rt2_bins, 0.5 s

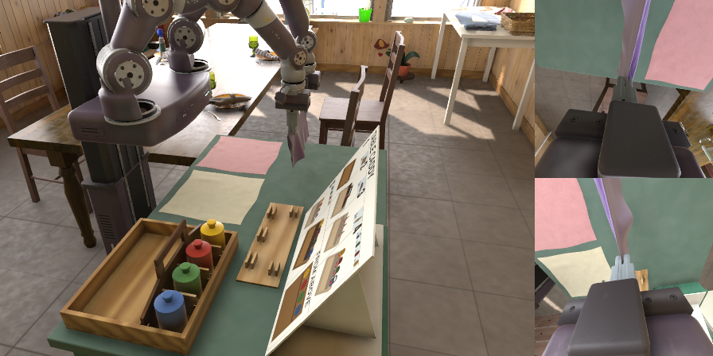R 407 111 1024, 0 1 -100, 100 -7 0, 2. L 418 292 1025, 0 0 -100, -100 5 0, 2. Base. Camera 576 -1004 1538, -19 83 -52, 98 21 -2

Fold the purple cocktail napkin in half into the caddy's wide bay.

0 128 128 128 128 128 128 255 128 128 128 128 128 128 241 35 77 126
